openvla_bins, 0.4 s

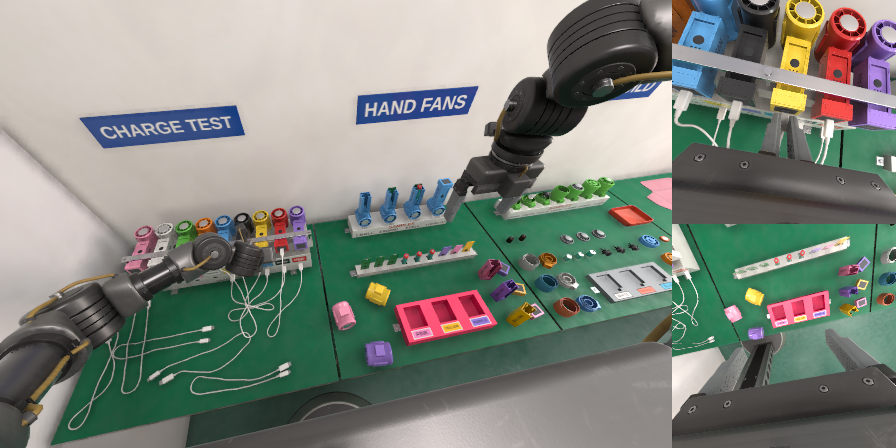R 288 -27 497, 0 65 76, 98 -14 12, 110. L -246 103 800, -11 8 99, 98 -13 12, 10. Base. Camera 839, 0 -66 -75

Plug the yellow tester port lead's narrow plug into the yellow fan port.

128 126 131 127 128 128 255 128 125 131 128 128 128 1 128 128 128
